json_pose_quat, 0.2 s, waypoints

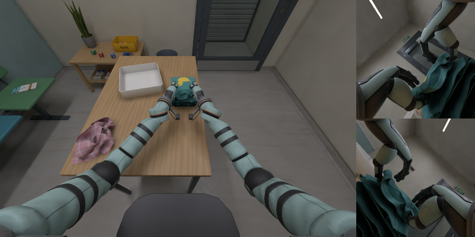R 653 -77 908, 76 13 -64, 60 25 76, 32, tips 13 17 104, 18 63 105, 3 62 105. L 654 19 909, 75 -14 -64, -60 26 -76, 32, tips 12 -17 104, 18 -62 105, 4 -62 105. Base. Head 0 48. Camera 121 0 1389, 59 0 -80, 0 -100 0
{"right": {"position": [0.653, -0.077, 0.908], "rotation": [0.296, 0.534, 0.733, 0.302], "gripper": 0.032, "thumb": [0.013, 0.017, 0.104], "index": [0.018, 0.063, 0.105], "middle": [0.003, 0.062, 0.105]}, "left": {"position": [0.654, 0.019, 0.909], "rotation": [0.294, -0.526, 0.737, -0.305], "gripper": 0.032, "thumb": [0.012, -0.017, 0.104], "index": [0.018, -0.062, 0.105], "middle": [0.004, -0.062, 0.105]}, "base": [0.000, 0.000, 0.000], "head": [0.001, 0.836]}

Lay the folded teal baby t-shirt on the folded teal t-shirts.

{"right": {"position": [0.650, -0.078, 0.911], "gripper": 0.031, "index": [0.018, 0.062, 0.105], "middle": [0.003, 0.061, 0.105]}, "left": {"position": [0.651, 0.019, 0.911], "thumb": [0.013, -0.017, 0.104]}}
